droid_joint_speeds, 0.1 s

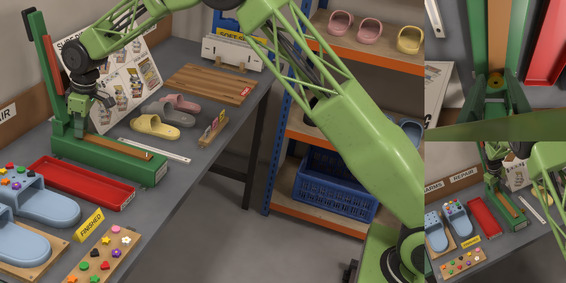R joints 4 47 85 3 43 -23, 985 -52 73, 9 3 -100, -29 96 0, 34. Torso joints 567. Camera 258 909 834, 28 -79 -54, -92 -39 10

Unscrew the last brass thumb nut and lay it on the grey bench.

[-0.04, -0.01, 0.02, -0.17, -0.03, 1.49, 0.67, 0.000]
